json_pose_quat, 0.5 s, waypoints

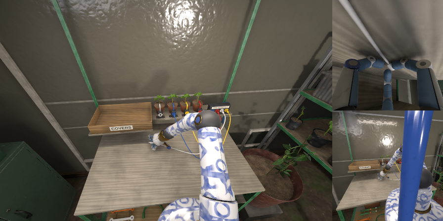R 643 175 8, 40 42 -81, -45 87 23, 18, tips 0 -17 133, 13 11 132, -14 8 133. Base. Camera 25 142 795, 78 -8 -62, -10 -99 0
{"arm": {"position": [0.643, 0.175, 0.008], "rotation": [0.250, -0.192, 0.933, 0.174], "gripper": 0.018, "thumb": [0.000, -0.017, 0.133], "index": [0.013, 0.011, 0.132], "middle": [-0.014, 0.008, 0.133]}, "base": [0.000, 0.000, 0.000]}

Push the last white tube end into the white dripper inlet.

{"arm": {"position": [0.644, 0.177, 0.002], "rotation": [0.253, -0.192, 0.932, 0.172], "gripper": 0.011, "thumb": [0.000, -0.009, 0.133], "index": [0.015, 0.008, 0.133], "middle": [-0.013, 0.008, 0.133]}}
